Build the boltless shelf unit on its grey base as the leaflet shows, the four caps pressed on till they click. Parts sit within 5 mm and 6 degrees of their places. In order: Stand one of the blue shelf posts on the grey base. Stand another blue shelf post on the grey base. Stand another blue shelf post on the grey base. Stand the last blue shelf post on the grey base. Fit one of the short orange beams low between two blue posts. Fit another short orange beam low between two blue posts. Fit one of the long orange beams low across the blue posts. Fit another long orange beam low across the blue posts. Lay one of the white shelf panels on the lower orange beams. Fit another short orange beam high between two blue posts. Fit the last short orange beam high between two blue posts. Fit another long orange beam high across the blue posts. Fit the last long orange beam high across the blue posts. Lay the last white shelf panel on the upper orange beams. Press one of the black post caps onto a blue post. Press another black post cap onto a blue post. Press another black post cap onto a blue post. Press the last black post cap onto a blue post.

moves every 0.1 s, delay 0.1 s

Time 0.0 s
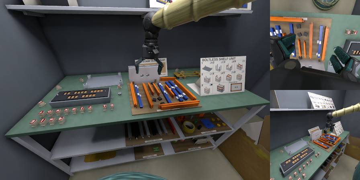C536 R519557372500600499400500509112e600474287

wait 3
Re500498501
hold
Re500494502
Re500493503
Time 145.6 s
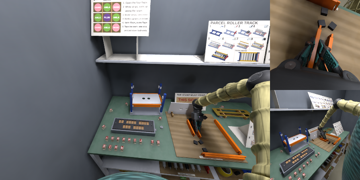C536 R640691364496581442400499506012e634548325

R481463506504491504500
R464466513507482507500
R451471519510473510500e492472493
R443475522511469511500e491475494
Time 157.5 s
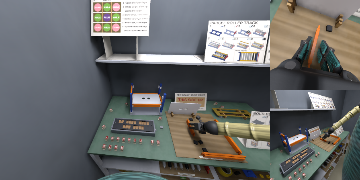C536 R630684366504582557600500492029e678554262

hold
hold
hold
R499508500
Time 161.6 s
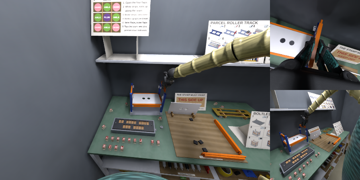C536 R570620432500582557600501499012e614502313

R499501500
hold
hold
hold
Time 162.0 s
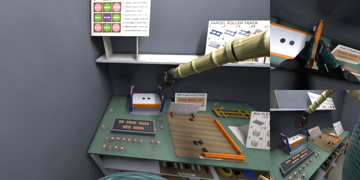C536 R570621432500582557600501499012e614502313

hold
R500499499
hold
hold
R500500500
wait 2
R500500500
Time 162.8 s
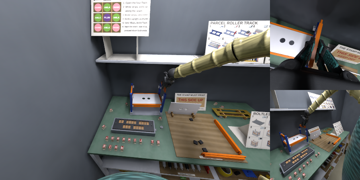C536 R570621432500582557600501499012e614502313

R500502500
R500504500
R499505500
R499505500
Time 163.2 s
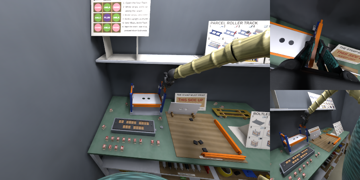C536 R570622432500582557600501499012e614502313

R500505500
R500505500
R499506500
R499506500
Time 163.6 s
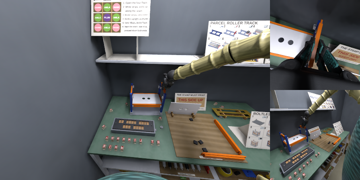C536 R570625433500582557600501499012e613503314

R499505499
R499505499
R500505499
R500505500
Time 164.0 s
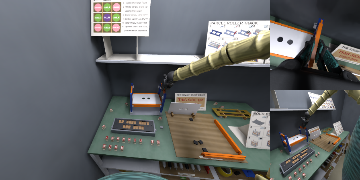C536 R570627432500582557600500499012e612504316

R499505500
R499505500e501504503
R499505500e502505502
R500505500
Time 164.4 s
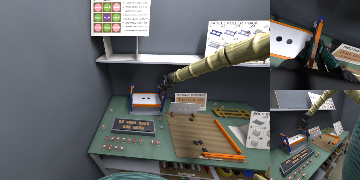C536 R570630432500582557600500499012e612505317

R500505500
R499505500
R499506499
R500506499
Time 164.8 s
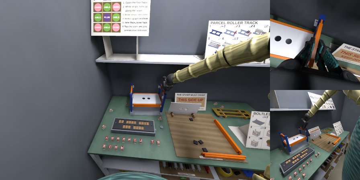C536 R570632433500582557600501499012e612506318

R500505500
R500505500
R500505500
R499505500
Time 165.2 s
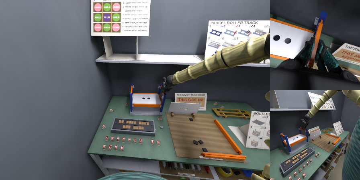C536 R570635432500582557600501499012e612507319

R499504500
R500502499
hold
hold
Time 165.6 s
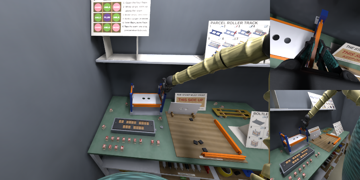C536 R570636432500582557600501499012e611508320

hold
R500500500500500500514
R500499500
hold
hold
